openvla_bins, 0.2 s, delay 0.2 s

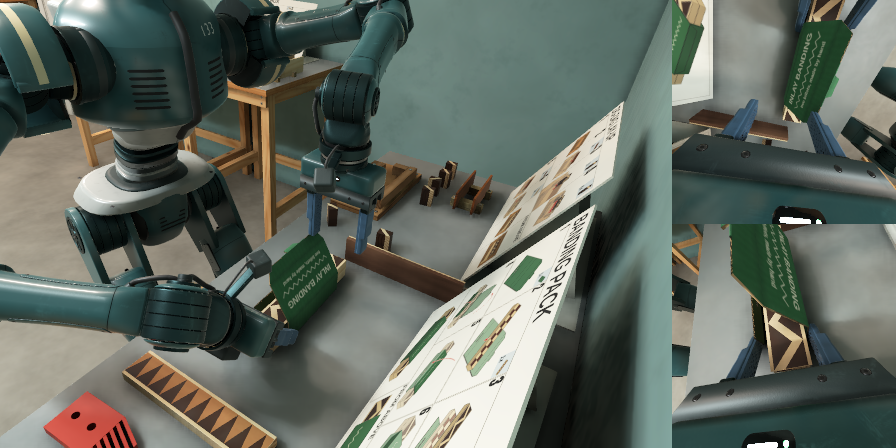R -98 151 646, 32 26 91, 86 31 -40, 64. L 2 17 658, -7 84 54, -86 -33 39, 70. Base. Camera 500, 6 -84 -54

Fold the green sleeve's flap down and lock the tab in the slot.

128 128 128 128 128 128 146 121 132 135 128 128 128 201 128 128 128
